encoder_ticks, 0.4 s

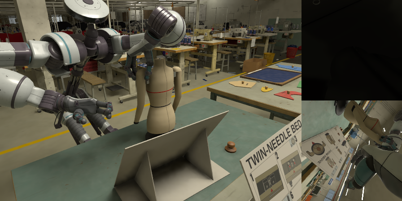R joints 69 103 -67 142 -55 -43 44, 601 -421 264, 91 -42 3, 42 91 0, 71, tips 22 12 153, 30 103 154, 6 103 154. L joints 131 6 -80 75 133 -108 -93, 621 -161 357, -1 0 -100, 99 10 -1, 33, tips 21 -30 153, 30 -85 155, 5 -81 154. Torso joints 335. Base. Camera 1141 -865 593, -52 77 -38, 84 54 -3
2836,3225,1281,3661,1419,1559,2545,71,22,12,153,30,103,154,6,103,154,3534,2113,1135,2906,3558,821,988,33,21,-30,153,30,-85,155,5,-81,154,335,0,0,2048

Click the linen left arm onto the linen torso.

2836,3225,1281,3661,1419,1559,2544,71,22,12,153,30,104,154,6,103,154,3526,2114,1134,2909,3551,824,986,18,26,-65,142,29,-62,148,6,-70,150,335,0,0,2048
